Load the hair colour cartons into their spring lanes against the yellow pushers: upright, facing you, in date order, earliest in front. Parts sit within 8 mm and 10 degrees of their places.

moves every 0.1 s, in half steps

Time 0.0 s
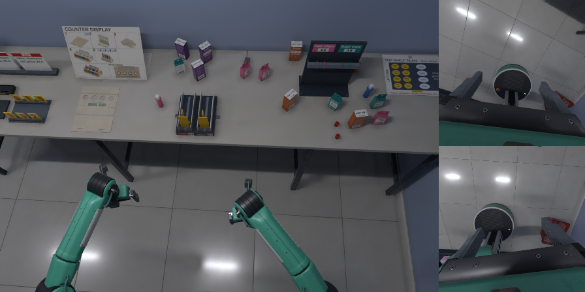C565 R508826324500600500599500515110e561801253 L388827343500600500599500515110e352795259

R497498496 L497498496
R497494496 L497494496
R498484498e497486505 L500486498e503490506
R498472498e499472504 L500472498e501474506
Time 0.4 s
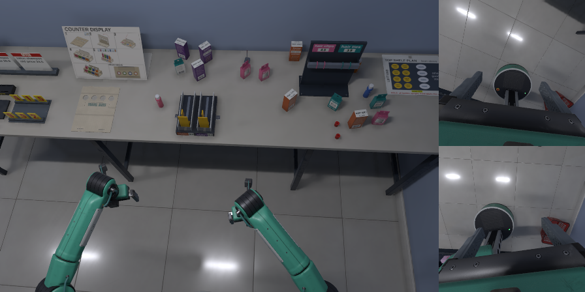C565 R507824324500600500599500515110e561801253 L389825343500600500599500515110e352794259

R497458496e499458504 L499460496e501460504
R499448496e496454503 L497450496e503458504
R499442496e492452503 L497444496e505458505
R497446496e494454503 L497446496e505460507
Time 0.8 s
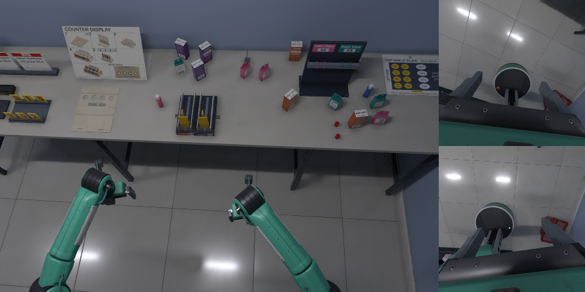C565 R508814324500600500599500515110e560791253 L388814342500600500599500515110e353785259

R498452498e497456505 L498452498e503460506
R498456498e497456505 L498456498e501460506
R500456498e499456504 L498456498e501460504
R499454496e498456502 L499456496e501458504
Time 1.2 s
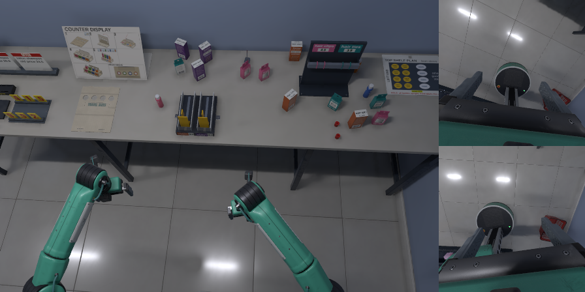C565 R508805324500600500599500515110e560782253 L388805343500600500599500515110e353776259

R497456496e499456504 L499456496e501458504
R497454496e497454505 L497454496e501458504
R497454496e497456505 L497454496e501458504
R497456496e499456504 L497456496e501460504
